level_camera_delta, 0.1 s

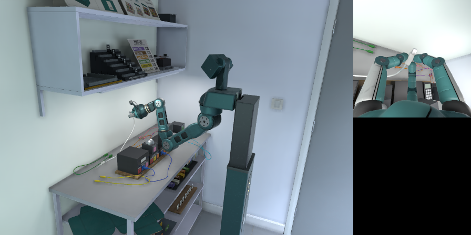R -278 508 1665, -60 42 68, 66 -22 72, 11, tips 0 -19 153, 10 6 151, -10 6 150. Base. Camera 1671, 1 30 95, 100 -4 0

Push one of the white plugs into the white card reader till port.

R542476494514489505489t500510495i493496497m504495497 B500500500
